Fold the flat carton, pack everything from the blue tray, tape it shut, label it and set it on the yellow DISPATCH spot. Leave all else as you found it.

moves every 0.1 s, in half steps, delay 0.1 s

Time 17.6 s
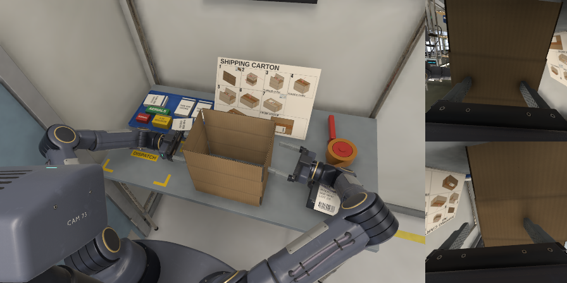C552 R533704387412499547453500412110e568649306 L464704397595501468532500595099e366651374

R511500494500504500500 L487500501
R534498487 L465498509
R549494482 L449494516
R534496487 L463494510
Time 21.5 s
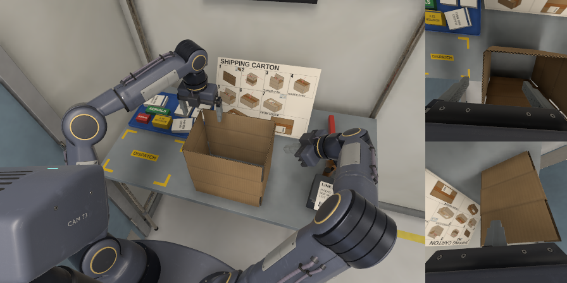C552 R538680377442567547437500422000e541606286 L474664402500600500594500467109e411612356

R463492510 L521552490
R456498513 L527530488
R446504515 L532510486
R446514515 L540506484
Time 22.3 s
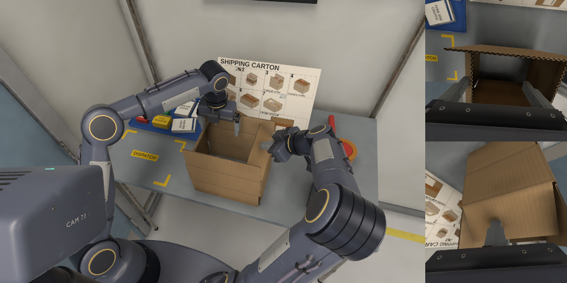C552 R520683383442567547437500423000e538605289 L488677397499600500595501467110e421616358

R490536500 L536540485
R497532497 L529544490
R499524496 L521546490
R501514496 L511542494
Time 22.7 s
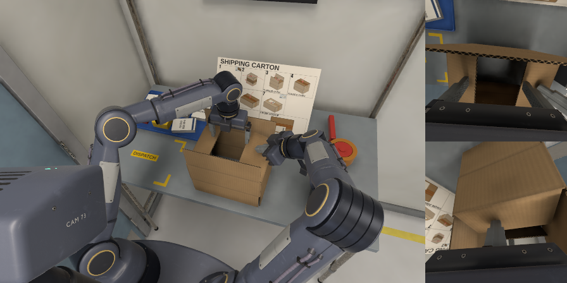C552 R517689384442567547437500423000e539606292 L496686394499600500594501467109e427619359

R506504493 L505536495
R532484474 L500524498
R558458458 L500514498
R566446443500502498500
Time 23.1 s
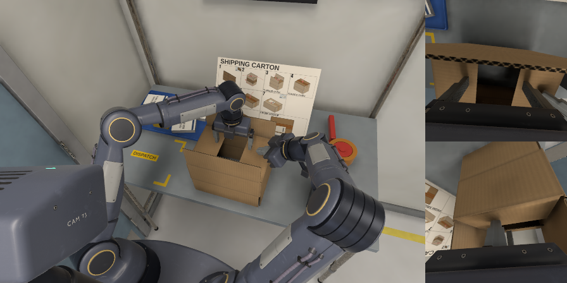C552 R520689382442567547437500423000e539606291 L498693394500600500595501467109e428621360

R555450436501508496500
R523464425500518490500
R488478415501528484500
R471484410502532480500
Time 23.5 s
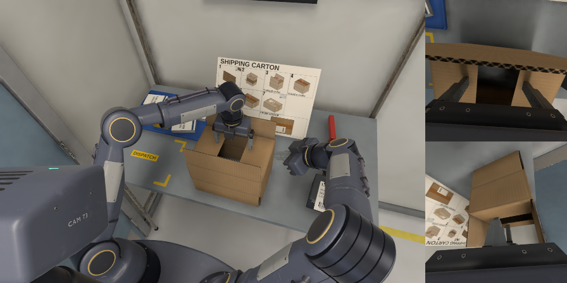C552 R531679368449569551431503427000e534600275 L498693394500600500595501467109e428621360

R463486408500534480519
R450490421500528484500
R433492440501522486540
R417498469500512492540
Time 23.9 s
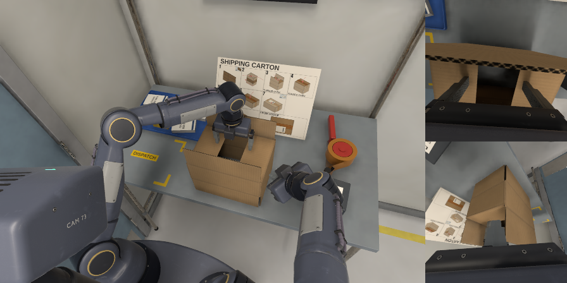C552 R523677349472574562417514446000e516596248 L498693393500600500595500467109e428621360

R403502493498504498540
R397506504500500500540
R405504506500500500540
R447500519500500502540
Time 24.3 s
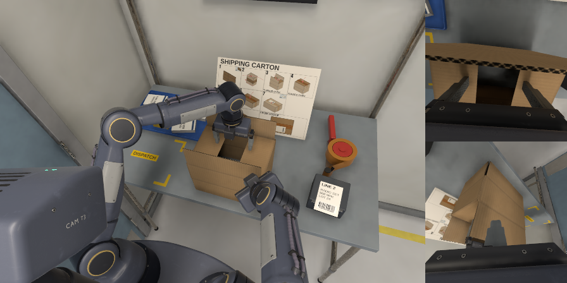C552 R503677346479574563415518451002e510598240 L498693394500600500595500467109e428621360

R490500537500500502540
R514504550500498502540
R517512555500498500540
R517522553502500500540
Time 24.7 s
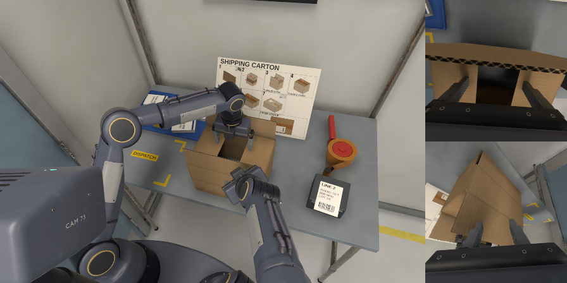C552 R498678353478575563415517450059e514596248 L498693393500600500595500467109e428621360

R516532547502502500527
R516542538
R514548532 L495496497
R508548518 L495458497e494494499
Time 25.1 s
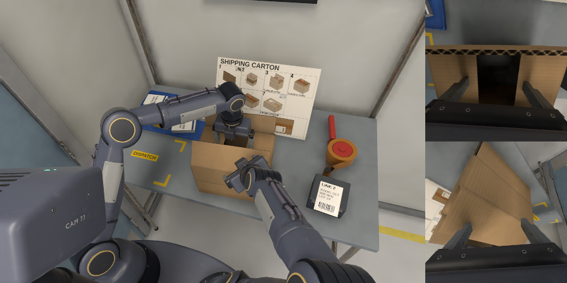C552 R502683364479573565415519451100e526597262 L498693393500600500595500467109e428621360

R504544509 L496412499
R502536500 L493388503502500498500
R501530496 L486390509506500499500
R501518494 L463412531518500500500
